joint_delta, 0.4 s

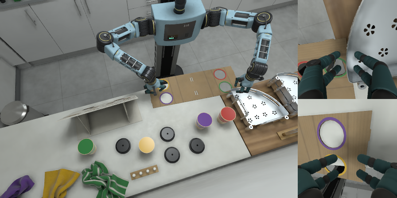R joints 120 61 -124 117 109 -67 136, 421 -201 45, -1 23 -97, 4 -97 -23, 36, tips 19 -26 111, 19 26 111, -19 26 111, -19 -26 111. L joints 118 58 -123 91 -76 80 21, 507 337 61, 0 0 -100, 99 -13 0, 30, tips 19 23 131, 19 -23 131, -19 -23 131, -19 23 131. Torso joints 624. Base. Camera 945 -323 1087, -41 5 -91, 16 99 -2

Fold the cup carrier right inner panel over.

R479555518487495473448501t500500500i500500500m500500500r500500500 L499499500499500499500501t500500500i500500500m500500500r500500500 B500500500
